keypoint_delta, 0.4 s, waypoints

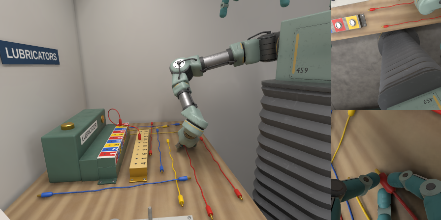R 78 368 841, -10 64 76, 9 76 -64, 13, tips 0 -17 147, 13 4 145, -12 4 145. L 195 -134 489, 0 100 0, -41 0 91, 142, tips 0 82 147, 71 -41 147, -71 -41 147. Base. Camera 384, -1 23 97, 100 3 0

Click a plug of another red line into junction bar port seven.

R500500500501510492498490508t500500500i481493488m518492488 L499500500501500500501500500 B500500500
